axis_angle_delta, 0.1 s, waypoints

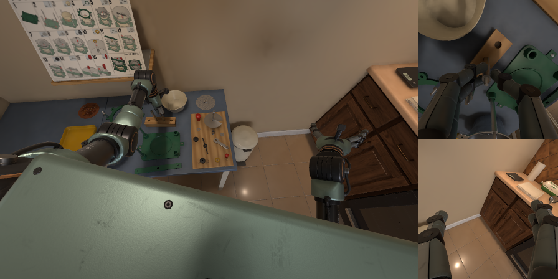R 504 -371 332, 83 -44 -33, -30 -87 39, 126, tips 0 -75 146, 12 74 147, -12 74 147. L 572 397 118, 0 0 -100, -67 -74 0, 5, tips 0 12 146, 12 -8 147, -12 -12 147. Base. Head 13 63. Camera 115 15 833, 44 10 -89, 23 -97 0

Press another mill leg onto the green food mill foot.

right position: 0.0 0.1 0.0; rotation: -0.02 -0.03 1.00 0.5; thumb: 0.0 0.0 0.0; index: 0.0 0.0 0.0; middle: 0.0 0.0 0.0
left position: 0.0 0.0 0.6; rotation: 0.28 -0.91 0.30 0.4; gripper: 0.1; thumb: 0.0 -1.0 -0.5; index: 0.0 0.7 -0.4; middle: 0.0 0.8 -0.4
base: 0.0 0.0 0.0
